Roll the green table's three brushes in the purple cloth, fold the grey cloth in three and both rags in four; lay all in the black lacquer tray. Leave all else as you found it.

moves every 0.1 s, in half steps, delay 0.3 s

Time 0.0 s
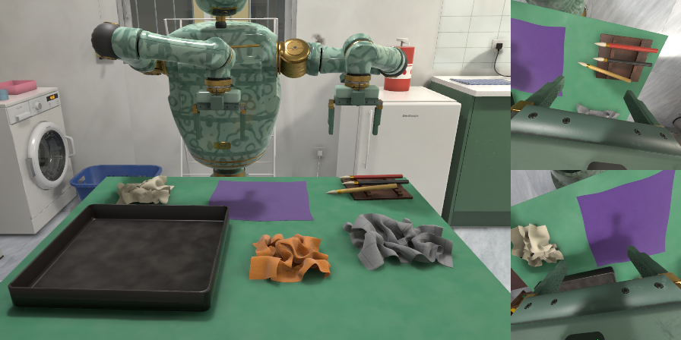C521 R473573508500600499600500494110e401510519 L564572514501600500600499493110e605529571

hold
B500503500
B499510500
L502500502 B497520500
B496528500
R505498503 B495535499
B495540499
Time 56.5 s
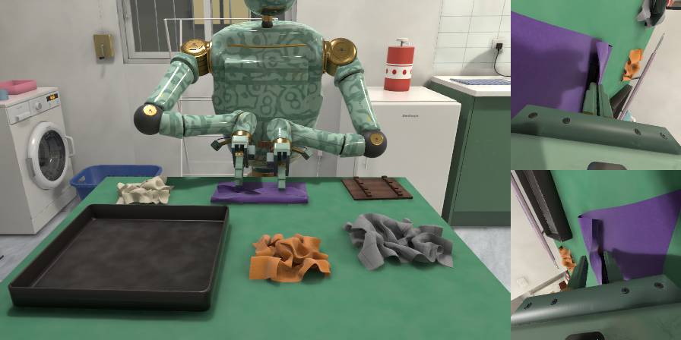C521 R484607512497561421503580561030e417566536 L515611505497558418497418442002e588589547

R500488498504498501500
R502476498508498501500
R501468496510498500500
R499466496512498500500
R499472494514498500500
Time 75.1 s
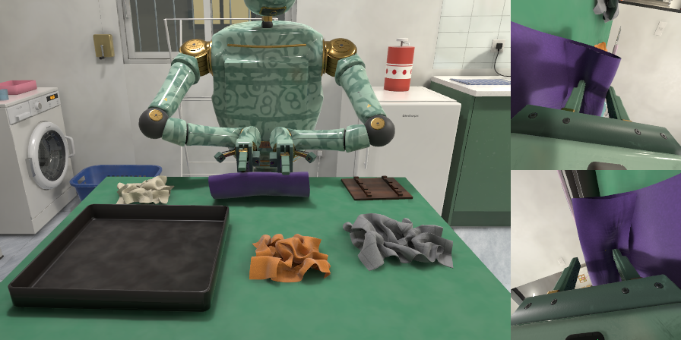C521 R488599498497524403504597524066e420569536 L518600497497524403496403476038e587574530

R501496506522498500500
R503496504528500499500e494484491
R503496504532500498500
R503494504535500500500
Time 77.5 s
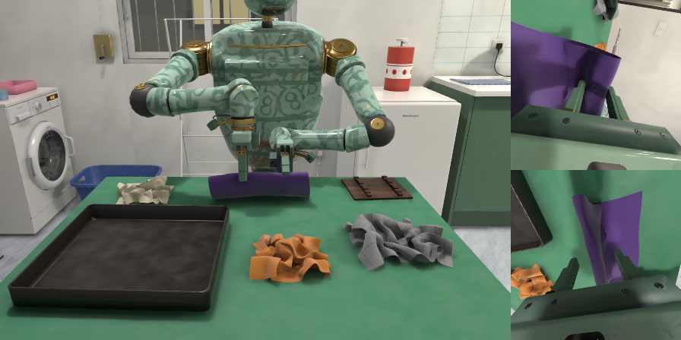C521 R489598498502599490504510599066e419550527 L518600496497524403496403476038e587575530

R500506500524498498500
R500506502518498499500
R500508502512500500492
R500512502
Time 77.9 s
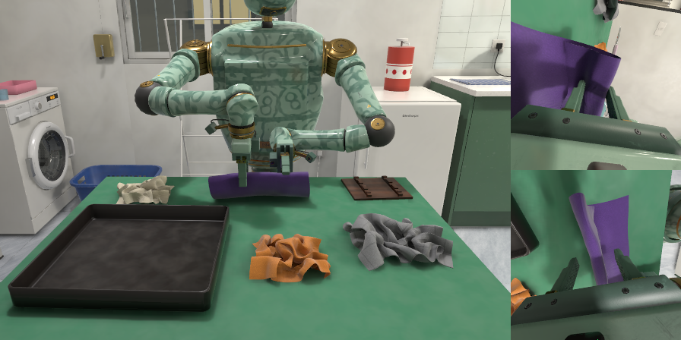C521 R489599498503599514503486599066e424548525 L518600496497524403496403476038e587575530

R501514504500500500493
R501514504
R501512504
hold
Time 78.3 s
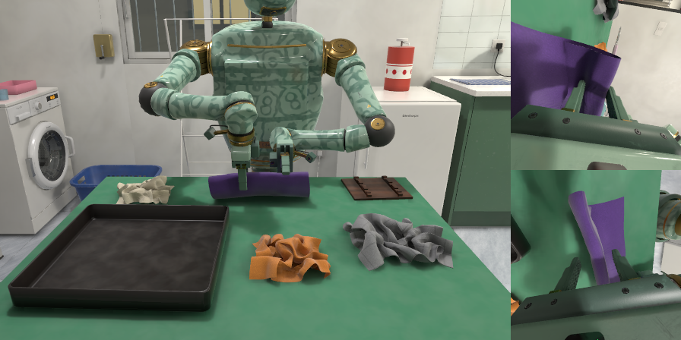C521 R489601498504597524503476597058e426549525 L518600496497524403496403476038e587575530

hold
hold
R499502504500500500486
R499502506500500500472
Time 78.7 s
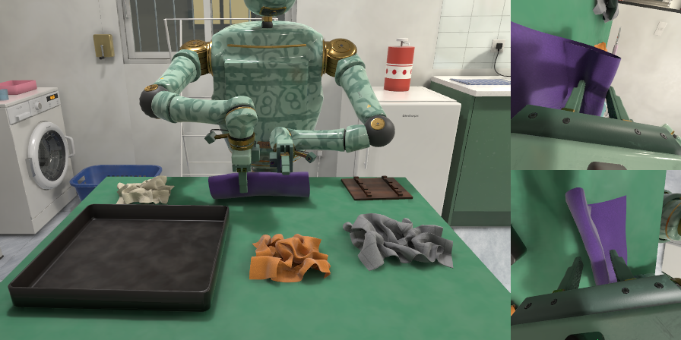C521 R489604499503597524503476597050e426551525 L518600496497524403496403476038e587575530

R501502506
R501502504
hold
R500500502
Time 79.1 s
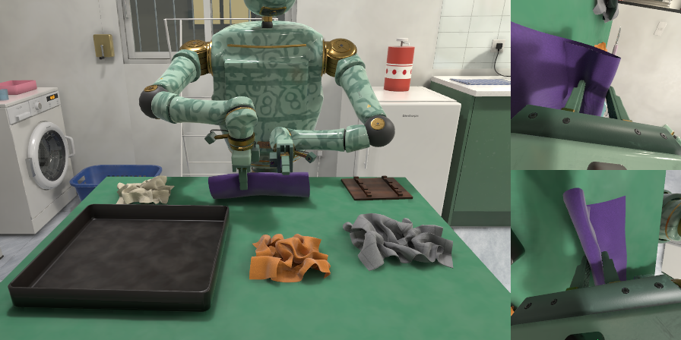C521 R489604500503597524503476597022e426551525 L518600496497524403496403476038e587575530

R500500502500500500492
hold
hold
R500498502500500500492
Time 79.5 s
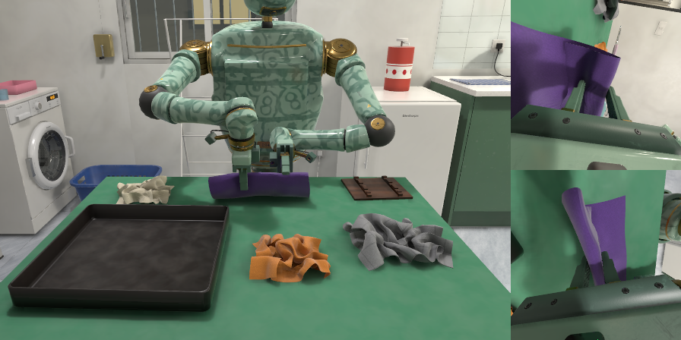C521 R489605500503597524503476597016e426551526 L518600497497525403496403476038e587575530

hold
hold
hold
R500498500500500500492
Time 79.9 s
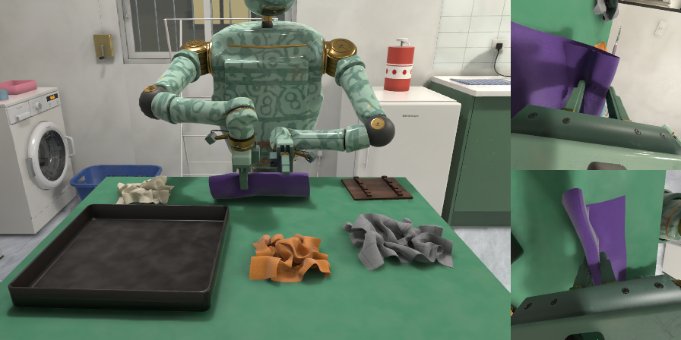C521 R489605500503597524503476597015e426551526 L518600497497525403496403476038e587575530

hold
hold
R500500502
hold
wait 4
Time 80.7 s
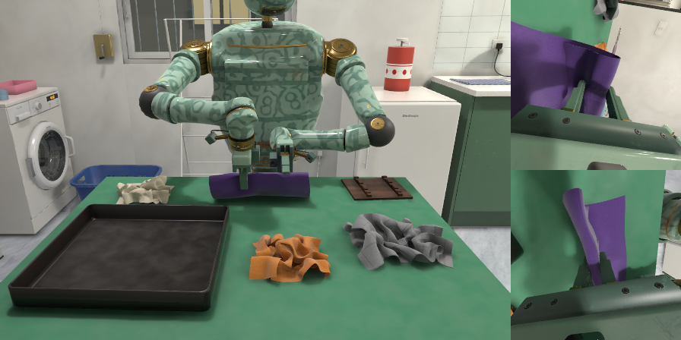C521 R489605500503597524503476597015e426551525 L518600497497524403496403476038e587575530

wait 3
L500498502500500500510
L500498502500500500506
L500498502500500500518
hold
L499498504
L499498506504500501500
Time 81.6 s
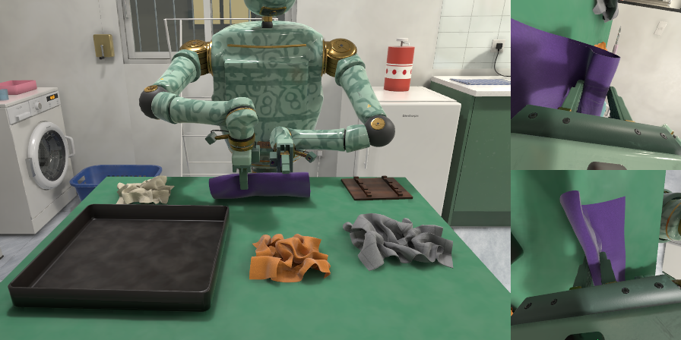C521 R489605500503597524503476597015e426551526 L518600497497525403496403476044e587575530

L501498506510500500500
L501496506516500499500
L501496504522498500500
L503496504528498499500e504494497
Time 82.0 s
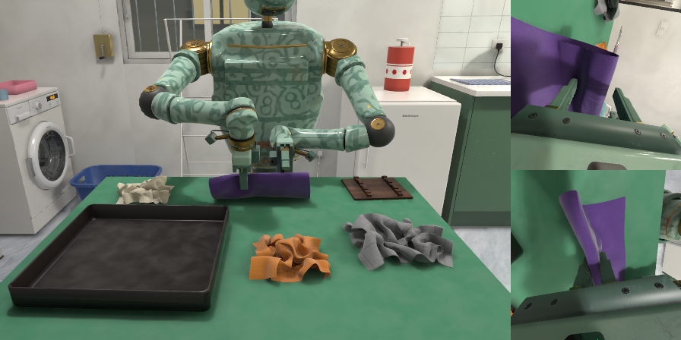C521 R489605500503597524503476597015e426551526 L518600497497527404496404473066e588575531

L503494504532498498500
L501494504534500498500
L501496506534500498500
L501496504532498498500e497494496
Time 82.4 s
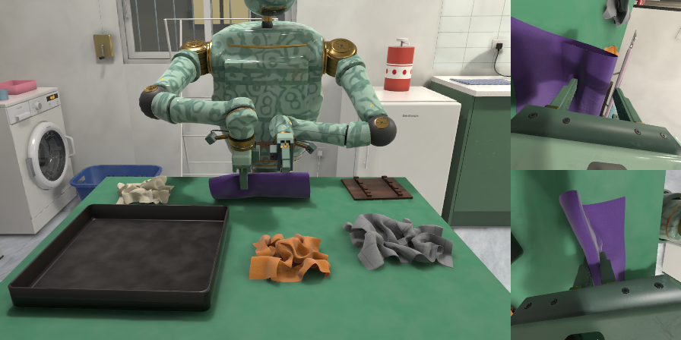C521 R489605500503597524503476597015e426551526 L518599498498544410496410456066e589574531

L500496502532498498500
L500496502531500501500
L500498500529500501500
L500500498526498499500
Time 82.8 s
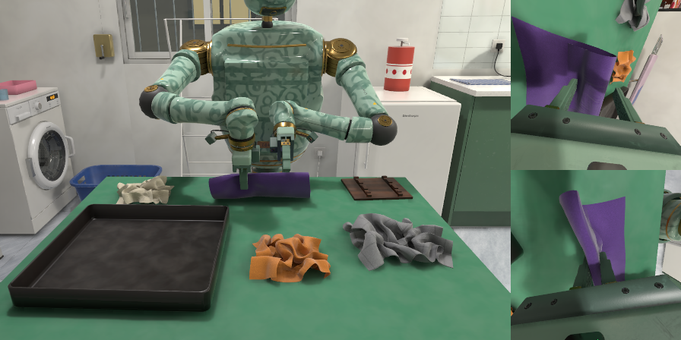C521 R489605500503597524503476597015e426551526 L518598499499566425495425434066e589574530

L500498498526498497500
L500498498528498497500
L500498498528500499500
L500498498529500501500
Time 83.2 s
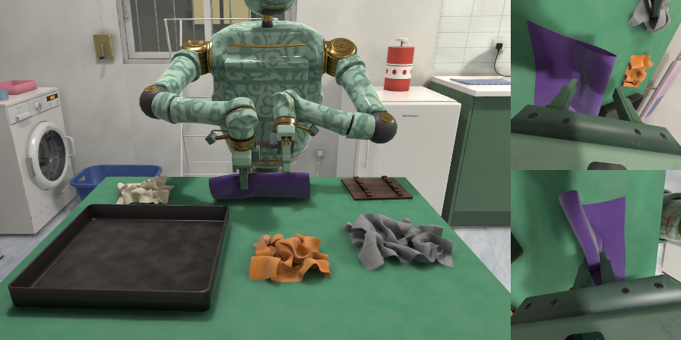C521 R489605500503597524503476597015e426551526 L518598499500580441495441420066e588571529

L500498498528498499500
L500498498528498499500
L500498500528500499500
L500500500528500499500
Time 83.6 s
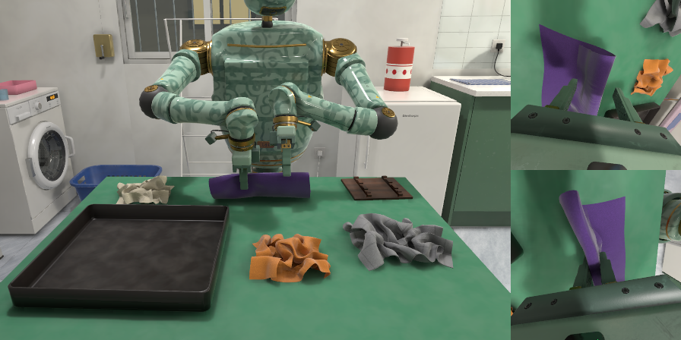C521 R489605500503597524503476597015e426551526 L518598498501591459495460409066e587567525

L500502500530500499500
L500502500532498498500
L500502500535498500500
L500504502535498500500
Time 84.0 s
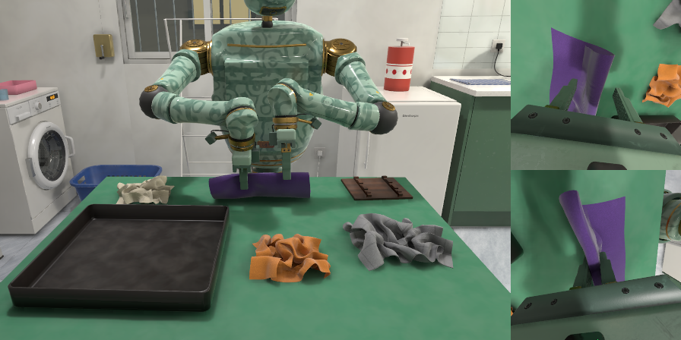C521 R489605500503597524503476597015e426551526 L518598498502598480496481402066e585563522

L500504500533498500500e482492491
L500506500528500499500
L500506500524500498500
L502508502516500499500
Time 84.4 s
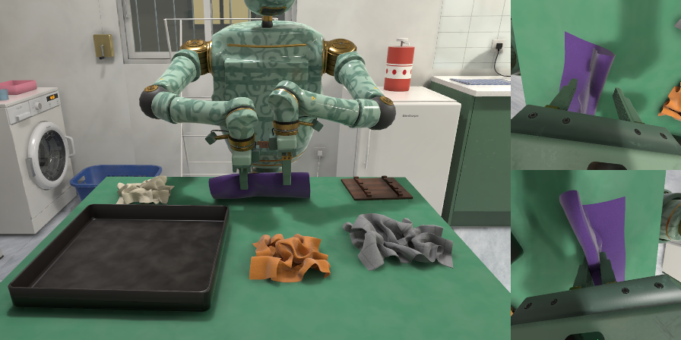C521 R489605500503597524503476597015e426551526 L518599498503600507497507400066e583559520

L500510502510500500492
L501512504
L501516508500500500492
L501516508
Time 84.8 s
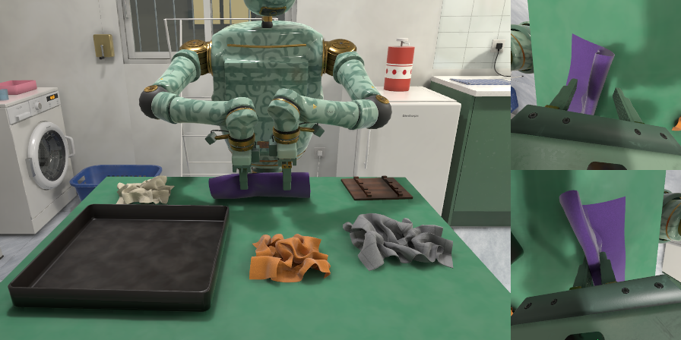C521 R489605500503597524503476597015e426551526 L518601498504597523497523403064e579558518

L501514508
hold
hold
hold
